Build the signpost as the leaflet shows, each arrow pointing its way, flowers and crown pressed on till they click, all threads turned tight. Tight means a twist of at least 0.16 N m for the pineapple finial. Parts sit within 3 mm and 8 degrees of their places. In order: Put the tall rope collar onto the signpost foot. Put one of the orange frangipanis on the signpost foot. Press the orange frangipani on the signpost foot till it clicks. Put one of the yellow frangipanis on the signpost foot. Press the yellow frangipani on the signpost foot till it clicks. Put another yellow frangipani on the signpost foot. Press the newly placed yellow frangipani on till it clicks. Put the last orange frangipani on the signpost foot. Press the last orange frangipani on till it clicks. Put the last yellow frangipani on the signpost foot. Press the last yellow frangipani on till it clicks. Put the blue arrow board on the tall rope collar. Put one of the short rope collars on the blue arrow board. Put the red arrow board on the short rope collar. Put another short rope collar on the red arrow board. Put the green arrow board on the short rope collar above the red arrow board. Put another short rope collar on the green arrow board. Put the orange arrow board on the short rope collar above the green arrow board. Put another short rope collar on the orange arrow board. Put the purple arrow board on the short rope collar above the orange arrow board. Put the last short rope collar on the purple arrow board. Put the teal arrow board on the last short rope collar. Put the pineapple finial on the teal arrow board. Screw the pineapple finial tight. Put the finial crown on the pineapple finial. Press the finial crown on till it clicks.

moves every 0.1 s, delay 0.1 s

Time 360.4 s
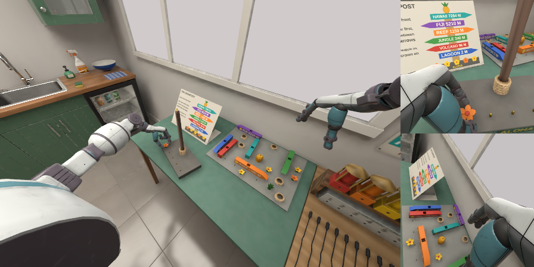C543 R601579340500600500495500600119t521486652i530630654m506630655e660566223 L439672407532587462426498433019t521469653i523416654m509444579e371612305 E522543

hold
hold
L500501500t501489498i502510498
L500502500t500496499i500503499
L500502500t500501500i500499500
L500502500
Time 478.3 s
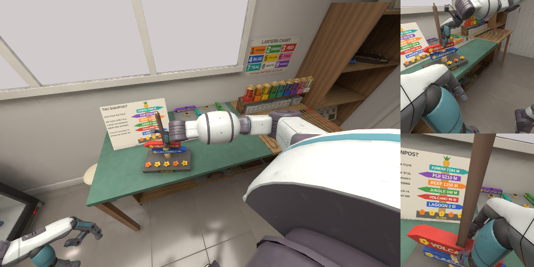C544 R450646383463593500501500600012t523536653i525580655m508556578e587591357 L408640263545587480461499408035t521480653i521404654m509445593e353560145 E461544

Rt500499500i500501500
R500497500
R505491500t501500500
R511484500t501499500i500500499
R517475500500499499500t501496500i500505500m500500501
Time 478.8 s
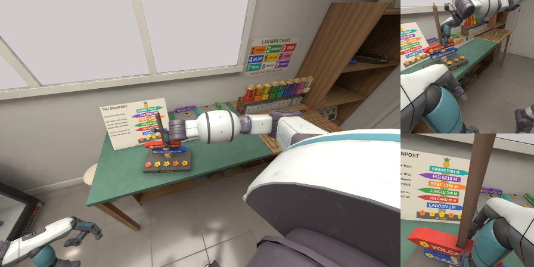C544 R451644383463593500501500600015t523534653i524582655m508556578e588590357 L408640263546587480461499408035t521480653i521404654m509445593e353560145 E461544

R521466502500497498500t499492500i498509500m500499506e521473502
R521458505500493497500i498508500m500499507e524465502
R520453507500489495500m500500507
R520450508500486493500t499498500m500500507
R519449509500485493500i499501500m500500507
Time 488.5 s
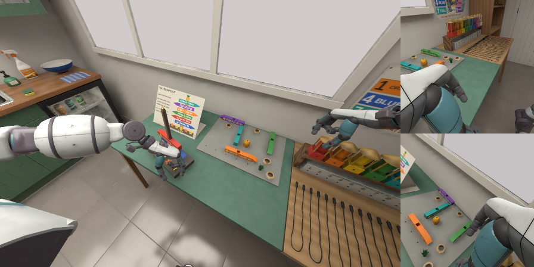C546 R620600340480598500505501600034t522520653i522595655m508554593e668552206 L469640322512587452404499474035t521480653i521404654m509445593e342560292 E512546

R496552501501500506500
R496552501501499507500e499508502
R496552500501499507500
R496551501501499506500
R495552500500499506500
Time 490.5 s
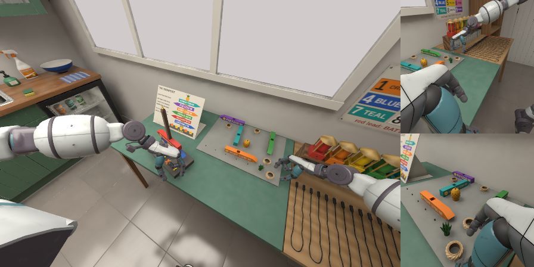C546 R609669343453588500500500600034t522520653i522595655m508554593e663577214 L469640322512587452404499474035t521480653i521404654m509445593e342560292 E512546

R483513503
R489518502
R494518500
R496514500
R497508500
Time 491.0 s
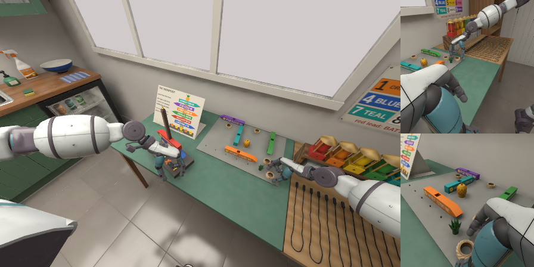C546 R602677344453588500500500600034t522520653i522595655m508554593e661583218 L469640322512587452404499474035t521480653i521404654m509445593e342560292 E512546

R499503499
hold
hold
R501501500t500503500i500498500
R501502500t500506500i500495500
R501502500i500495500
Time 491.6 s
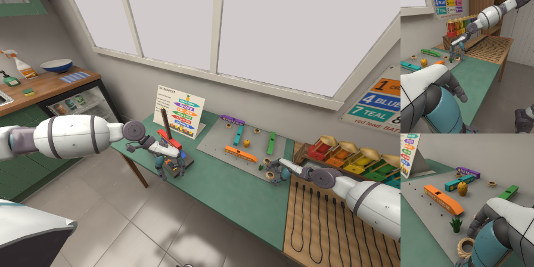C546 R602679344453588500500500600032t522522653i522594655m508554593e660584218 L469640322512587452404499474035t521480653i521404654m509445593e342560292 E512546

R501502500t499505500i500494500
Rt499504500i500494500
Ri501494500
Rt499500500i501497500
Rt500505499i501493499m500500498
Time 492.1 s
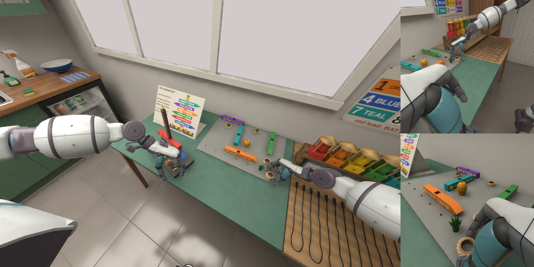C546 R602679344453588500501500600025t522526653i522589655m508554593e660584219 L469640322512587452404499474035t521480653i521404654m509445593e342560292 E512546

R500500499t500511498i501488497m500499496
R500492499t501514497i502485496
R500482500t500512498i501489498m500500496
R498467502t501509499i501493499m500500496
R494456502500498500500t500507499i500494499m500500496e507479497
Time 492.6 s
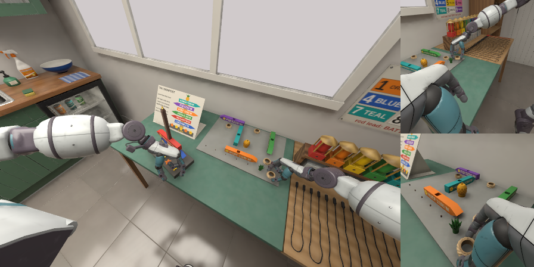C546 R602674343453588500501500600023t521527653i523587655m509554588e662580217 L469640322512587452404499474035t521480653i521404654m509445593e342560292 E512546

R491449504500497500500t501507499i501492499m500500496
R487447506500496501500t501509498i501491498m500500496
R485447506499495500500t501511498i501489498m500500496
R485447506499494500500t501512498i501488498m500500496
R484447506500494501500t501514497i502487497m500501497
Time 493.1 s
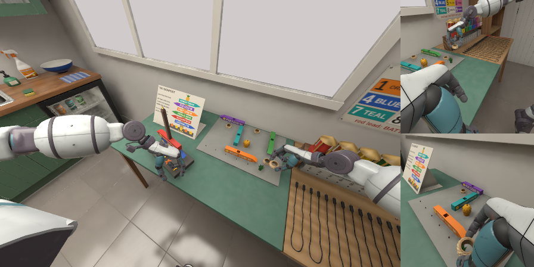C546 R596645346454589497494500600023t522527653i522587655m509554582e664571217 L469640322512587452404499474035t521480653i521404654m509445593e342560292 E512546

R484447506500495501500t501515497i502485497
R484447507500495500500m500502499e502487511
R484447507500495500500e501489514
R482448508499494501500t502512498i502488498m500501499e499494517
R480450508499494501500t502514497i502486497
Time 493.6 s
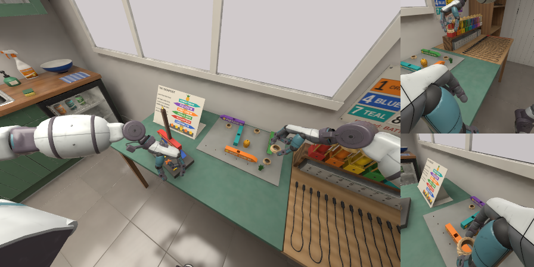C546 R588619349454589494485499599023t522528653i522587655m509556579e665567222 L469640322512587452404499474035t521480653i521404654m509445593e342560292 E512546

R477450510500494500500
R472454511500494500500
R468457512500494500500t501512498i502487497
R464460514500494500500t500510499i501489498
R460465515499495501500t500509499i501490498e488498544
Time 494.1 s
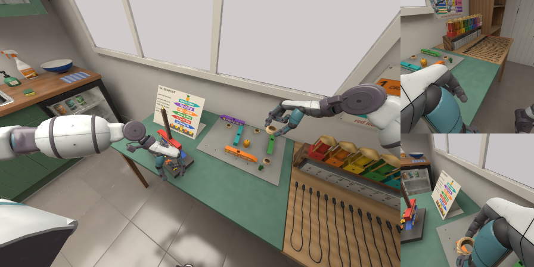C546 R572591354455589488473500596023t522528653i522587655m509556578e661566242 L469640322512587452404499474035t521480653i521404654m509445593e342560292 E512546

R456471516500495501500t500508499i501492499e485497546
R453476517500494500500i501493499
R451480518500494500500t501507499i501494499m500500501
R449488518500495500500
R448493518501496500500
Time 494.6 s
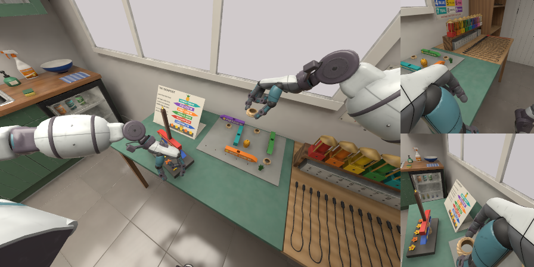C546 R547577363456588482463501593024t522527653i522587655m509556579e650566268 L469640322512587452404499474035t521480653i521404654m509445593e342560292 E512546

R448496518501495500500t501508499i501492499e472500543
R448499518501496500500t500508499e470499542
R447501518501496501500t500509498i501491498e467502540
R448503519500496501500t500511498i501489498e465503538
R448503519501496500500t501512497i502488497e463501537
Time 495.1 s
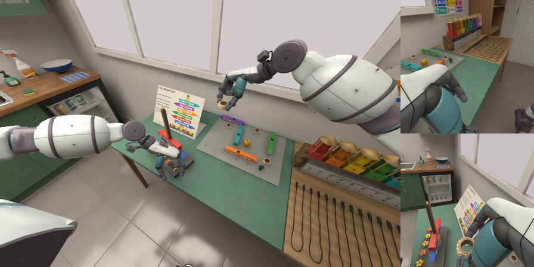C546 R518576373458588478455500589024t522527653i522587655m509556579e633567291 L469640322512587452404499474035t521480653i521404654m509445593e342560292 E512546

R448503518501496500500t501514497i502487497e461501535
R447503518501496500500t501515497i502486497m500500499e460501533
R447502519501497501500e458499531
R448504518501497501500e457499529
R449504518501496500500
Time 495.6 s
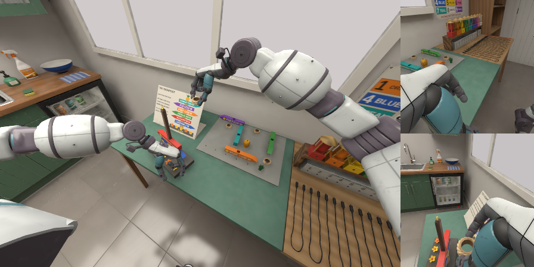C546 R489578383460588475448501585023t522528653i522587655m509556578e610566310 L469640322512587452404499474035t521480653i521404654m509445593e342560292 E512546

R450503518501496500500
R454502517501497500500
R465502513501498501500
R478502508501499501500
R491501504
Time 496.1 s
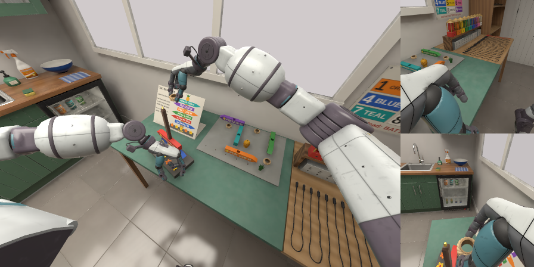C546 R467579391462588472442501582023t522528653i522587655m509556578e592566319 L469640322512587452404499474035t521480653i521404654m509445593e342560292 E512546

R499500501t501513498i501488498
Rt501508499i501492499
Rt501506499i501494499
R499501499m500500501
R493502495e499497501
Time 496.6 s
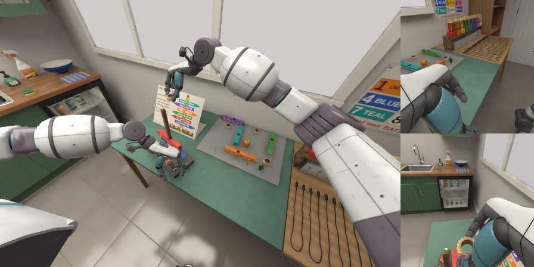C546 R464579392461588473442500582024t522527653i522587655m509556578e589566320 L469640322512587452404499474035t521480653i521404654m509445593e342560292 E512546

R487504490500500499500
R480505485501500499500
R477509481501500499500
R482514485
R490517493
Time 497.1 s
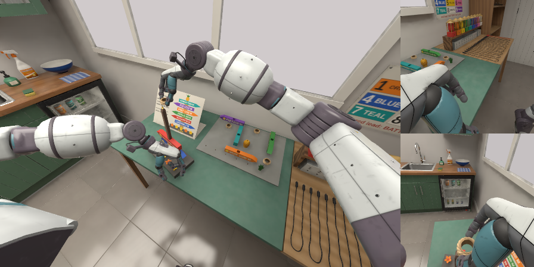C546 R457582386463589474442500582024t522527653i522587655m509556579e587566321 L469640322512587452404499474035t521480653i521404654m509445593e342560292 E512546

R497519498t500507499
R500519500
R501524500
R500532500e502515495
R500542500e502519494
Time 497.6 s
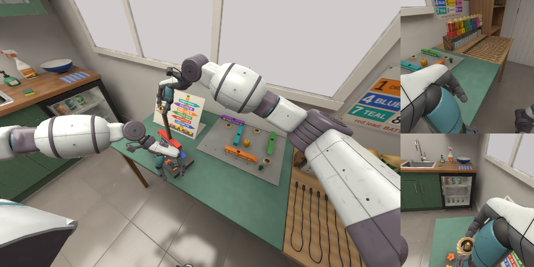C546 R454593384463589474442500582024t522527653i522587655m509556579e586573319 L469640322512587452404499474035t521480653i521404654m509445593e342560292 E512546

R500550500e501525492
R500555499e500528491
R500554499
R500552499i501492499
R500549499i501493499
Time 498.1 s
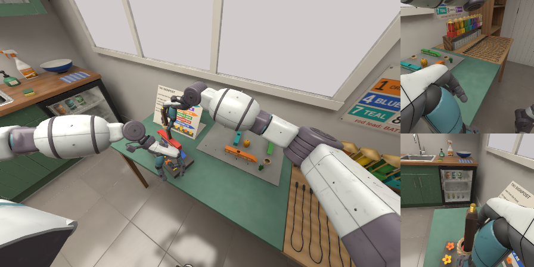C546 R454622384463589474442500582024t522527653i522587655m509556579e586589314 L469640322512587452404499474035t521480653i521404654m509445593e342560292 E512546

R500539499t501508499i501492499
R500527500t501509499i501490498
R500518500t501510498i501489497e498505497
R500512499t501509499i501490498m500500499
R500507499t501507499i501493499
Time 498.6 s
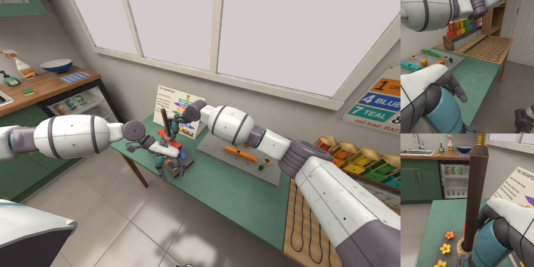C546 R454638384463589474442500582024t522528653i522587655m509556579e584595311 L469640322512587452404499474035t521480653i521404654m509445593e342560292 E512546

Rm500499500
Rt500508499i501491499
Rt500509498i501489498
Rt500507499i501491499m500501500
R500500500t500502500i500497500
Rt500499500i500501500m500500499
R500499500m500499500
R501497501t500499500i500501500
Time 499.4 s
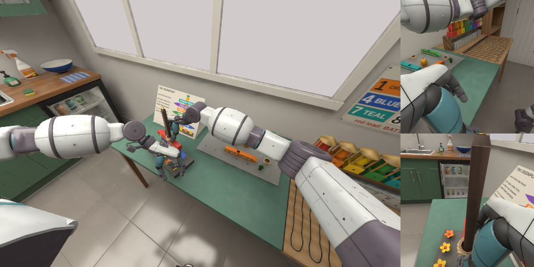C546 R454640384463589474442500582025t522527653i522588655m509556579e584596311 L469640322512587452404499474035t521480653i521404654m509445593e342560292 E512546

R505493504t500499500i500501500
R512489508t501497500i500503500
R522485513500501500500t500493500i499507499m500500504
R530482515500504500500m500500507
R539486512500509500500t499497500m500498509
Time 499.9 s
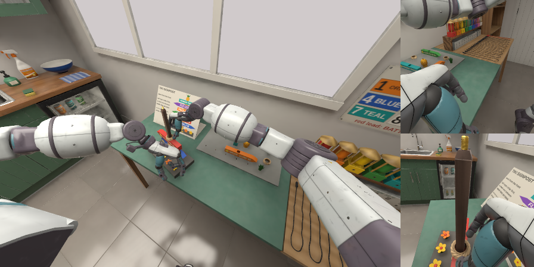C546 R459636387463589474443500582030t522523653i522592655m509555580e587593311 L469640322512587452404499474035t521480653i521404654m509445593e342560292 E512546

R545493506500514499500i500501500m500499509e537495486
R548498502500517499500m500500507e540498482
R548498501500518500500i500499500e538500479
R548500500500519500500
R547500501500519499500
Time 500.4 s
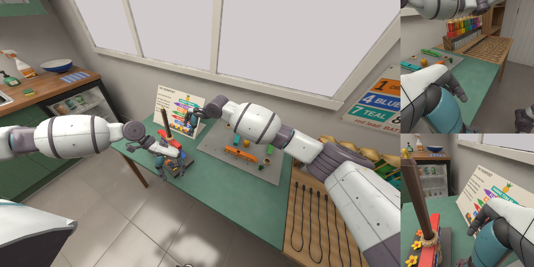C546 R483631391458589485466500594035t522520653i521596655m509554592e606591303 L469640322512587452404499474035t521480653i521404654m509445593e342560292 E512546

R547500501500519498500
R547501500500519499500
R548500501500519499500e525502478
R548501501500519498500e522500480
R546501501500519498500e519501481
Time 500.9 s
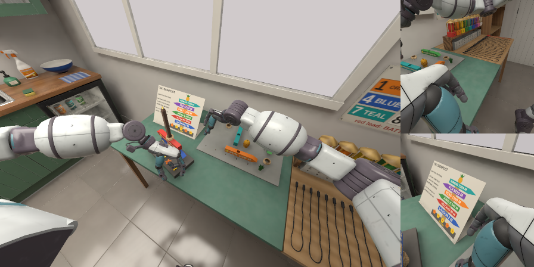C546 R512631392456590503506500600035t522520653i521596654m509554592e624594287 L469640322512587452404499474035t521480653i521404654m509445593e342560292 E512546

R545503500500518499500
R544504501499518499500
R543503501499519499500
R542505501500519498500e510502486
R542507501500519498500e509501488
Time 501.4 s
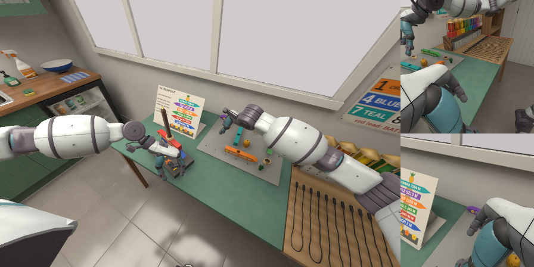C546 R537632393460590517541500591035t522520653i521596654m509554592e632596277 L469640322512587452404499474035t521480653i521404654m509445593e342560292 E512546

R541507501499519499500e507503490
R540509501499519499500e504505491
R539509501499520498500e502505493
R538509501499520498500e501504495
R536512501499519499500e499505496
